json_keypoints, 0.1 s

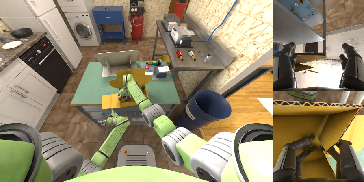R 537 119 826, -5 24 -97, -17 95 24, 17, tips 19 -16 142, 18 17 143, -18 17 143, -18 -15 143. L 396 268 767, 41 70 -58, -86 51 0, 126, tips 18 73 146, 18 -73 146, -18 -73 147, -18 73 146. Base. Head 0 54. Camera 104 2 1558, 58 0 -81, 0 -100 0
{"right": {"points": [542.9, 90.0, 942.8, 539.9, 100.9, 821.9, 533.6, 136.3, 830.9], "thumb": [18.5, -15.8, 141.7], "index": [18.4, 17.3, 143.5], "middle": [-18.4, 17.5, 143.5], "ring": [-18.4, -14.6, 142.7]}, "left": {"points": [346.4, 183.2, 836.3, 332.6, 304.7, 767.1, 458.6, 230.7, 766.4], "thumb": [18.1, 73.0, 146.3], "index": [18.4, -72.9, 146.1], "middle": [-18.4, -72.6, 146.9], "ring": [-18.4, 73.2, 146.4]}, "base": [0.0, 0.0, 0.000], "head": [0.001, 0.949]}

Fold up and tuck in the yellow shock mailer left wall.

{"right": {"points": [542.9, 85.3, 937.4, 541.7, 84.2, 813.4, 531.1, 143.6, 828.6], "thumb": [18.5, -31.8, 146.8], "index": [18.4, 29.3, 146.5], "middle": [-18.4, 28.8, 146.5], "ring": [-18.4, -30.7, 146.6]}, "left": {"points": [344.5, 191.6, 854.7, 335.3, 312.6, 783.8, 458.1, 233.5, 783.6], "index": [18.4, -73.0, 146.1], "middle": [-18.4, -72.5, 146.9], "ring": [-18.4, 73.2, 146.3]}}
